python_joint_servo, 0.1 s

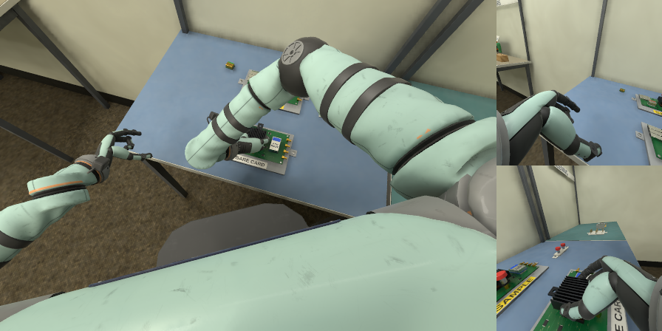R joints 83 8 -116 84 129 -141 -64, 399 -128 61, 66 -42 -62, -53 -85 1, 31, tips 12 9 104, 12 67 105, 5 37 53. L joints 7 63 -34 130 23 -42 119, 400 184 130, 23 -73 -65, -95 -31 0, 42, tips 13 -2 104, 13 -77 105, 5 -36 62. Torso joints 305. Base. Head -14 63. Camera 86 -13 609, 37 -11 -92, -24 -97 2
right.servo_j([1.456, 0.146, -2.019, 1.475, 2.257, -2.452, -1.120])
right.gripper.move(0.031)
right.move_thumb(0.012, 0.009, 0.104)
right.move_index(0.012, 0.067, 0.105)
right.move_middle(0.005, 0.037, 0.053)
left.servo_j([0.114, 1.094, -0.593, 2.270, 0.407, -0.738, 2.074])
left.gripper.move(0.042)
left.move_thumb(0.013, -0.002, 0.104)
left.move_index(0.013, -0.077, 0.105)
left.move_middle(0.005, -0.036, 0.062)
torso.move(0.305)
base.move(0.000, 0.000, 0.000)
head.move(-0.241, 1.108)

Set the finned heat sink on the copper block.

right.servo_j([1.442, 0.140, -2.019, 1.459, 2.243, -2.451, -1.126])
right.gripper.move(0.015)
right.move_thumb(0.014, 0.033, 0.100)
right.move_index(0.015, 0.044, 0.100)
right.move_middle(0.005, 0.038, 0.052)
left.move_thumb(0.013, -0.001, 0.104)
